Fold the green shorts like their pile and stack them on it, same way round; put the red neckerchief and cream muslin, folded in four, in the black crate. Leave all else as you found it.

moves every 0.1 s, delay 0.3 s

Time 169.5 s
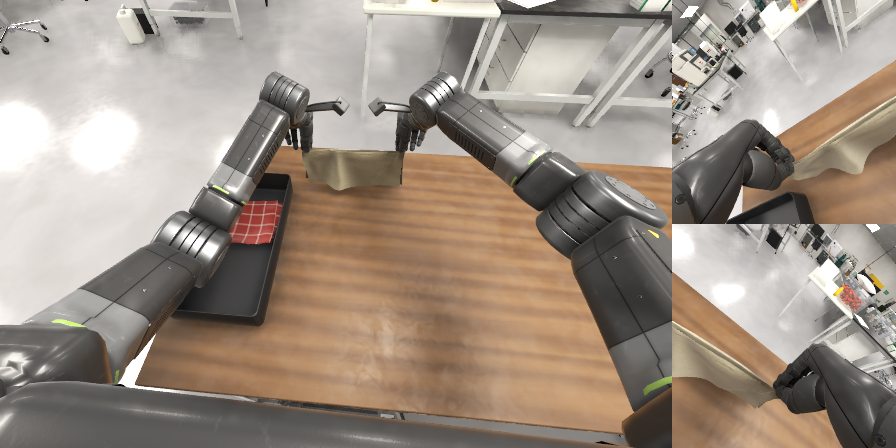C554 R543622393501600500499500600000t514543623i522550625m504550625r487547622l473549609e584574300 L483622392500600500501500400000t516459624i522447626m506450626r487453622l472451609e444599303 E506554

R498499502500487500500 L504499475500487500500
R497499501501487500500 L504500475500487500500
R496500501501486500500m501487493 L504500475499486500500
R495500501500486500500 L505500475499486500500
R495499502500487500500 L506500476500487501500
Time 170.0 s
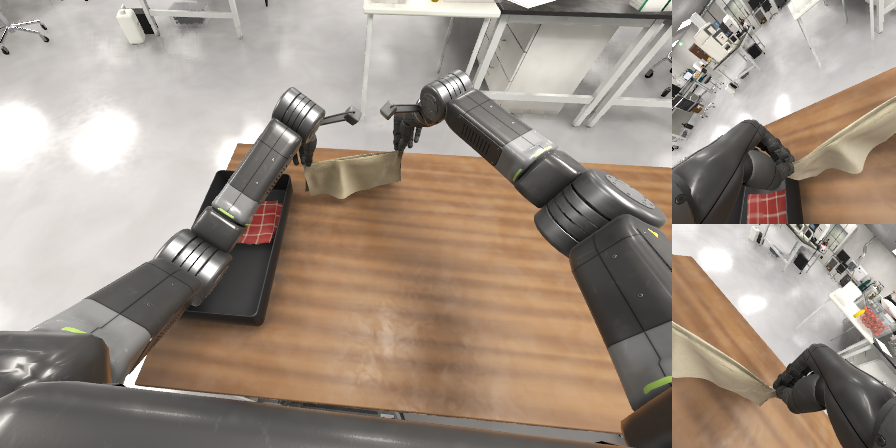C554 R543623395500600500476500597000t514544623i522549625m504551626r487547622l473549609e583574300 L484623380500600500524500403000t516459624i522447626m506450626r487453622l472451609e444605298 E506554

R494499501500487500500 L506500476500487501500
R493500500500486500500 L507500475499486500500
R493500500500486500500 L507499476499486500500
R493499500501487500500 L508500478500488500500
R493499499501489500500 L507500481500489500500
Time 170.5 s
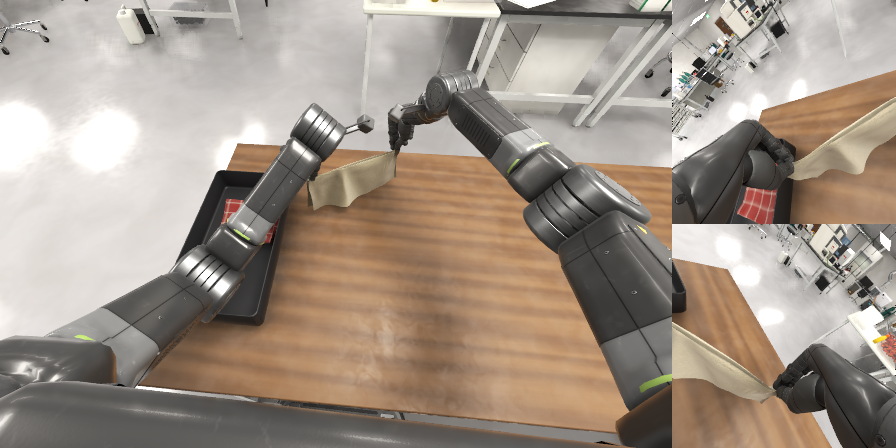C554 R540623396500600500452500588000t513544623i522549625m505551626r487547622l473549609e578573302 L487623367500600500548500412000t516459624i522447626m506450626r487453622l472451609e451610292 E506554

R495499499500492500500 L505500486500492500500
R496499499500494500500 L503499490499494500500e511502496
L501499494
L500499497
R500498498500500500500
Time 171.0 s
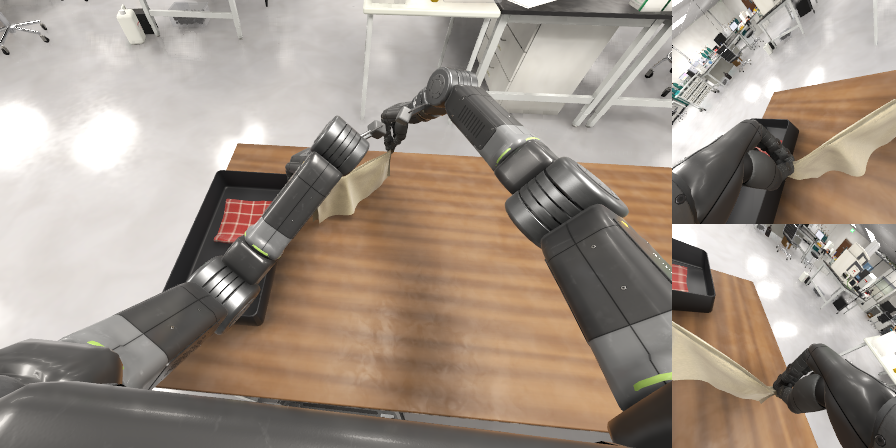C554 R537624397500600500437500577000t513545623i522548625m505551626r487547622l473549609e571571304 L490624358500600500564500423000t516459624i522447626m506450626r487453622l472451609e456612289 E506554

L500499499
hold
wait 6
R500501498 L500501498501500501500
R500504498 L501504498e496500501
R502507496501499500500 L502507497501500501500e493500501
